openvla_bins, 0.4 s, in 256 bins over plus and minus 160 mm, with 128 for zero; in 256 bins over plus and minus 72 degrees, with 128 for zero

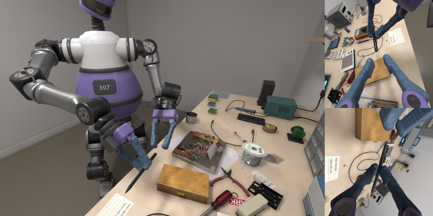R -51 159 405, 68 73 -3, 61 -59 -53, 7. L -8 121 487, -19 89 -42, -90 1 43, 24. Camera 466, -1 -90 -43

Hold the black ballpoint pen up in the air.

128 128 128 128 128 128 0 116 141 101 127 129 129 61
